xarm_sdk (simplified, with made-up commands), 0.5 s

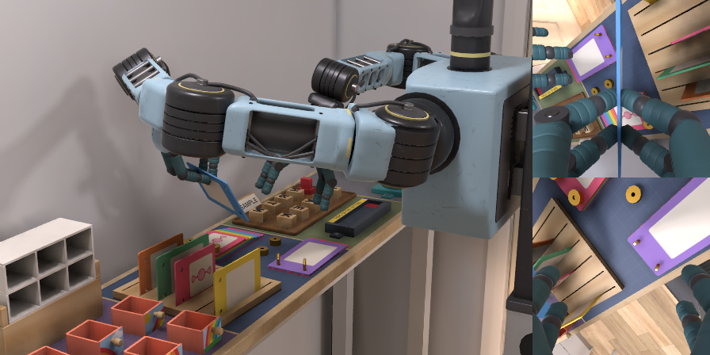R 379 -27 972, 25 26 -93, -63 -69 -36, 103, tips 19 -60 131, 19 59 131, -19 60 131, -19 -59 131. L 493 97 1024, -25 -44 -86, 43 75 -51, 0, tips 19 4 129, 19 -7 129, -19 -7 129, -19 4 128. Base. Camera -336 1298 1455, 48 -83 -29, -87 -50 -1
right.set_servo_cartesian([378.8, -26.9, 972.1, -158.9, -0.3, -42.7])
right.set_gripper_position(786)
right.move_thumb(18.6, -60.0, 131.4)
right.move_index(18.6, 59.4, 130.9)
right.move_middle(-18.6, 60.0, 131.2)
right.move_ring(-18.6, -59.2, 130.8)
left.set_servo_cartesian([493.4, 96.8, 1023.6, -149.6, 0.2, 150.1])
left.set_gripper_position(0)
left.move_thumb(18.6, 4.0, 128.8)
left.move_index(18.6, -7.4, 129.3)
left.move_middle(-18.6, -7.1, 128.7)
left.move_ring(-18.6, 4.5, 128.0)
base.move(0.0, 0.0, 0.0)

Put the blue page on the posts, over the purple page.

right.set_servo_cartesian([380.2, -13.4, 1015.5, -144.2, -0.4, -8.5])
right.set_gripper_position(783)
right.move_index(18.6, 59.5, 130.8)
right.move_middle(-18.6, 59.9, 131.2)
right.move_ring(-18.6, -59.3, 130.8)
left.set_servo_cartesian([452.3, 73.3, 1006.1, -137.3, 0.2, 174.3])
left.move_thumb(18.6, -23.0, 108.8)
left.move_index(18.6, 31.6, 93.3)
left.move_middle(-18.6, 30.4, 95.7)
left.move_ring(-18.6, -29.5, 100.0)
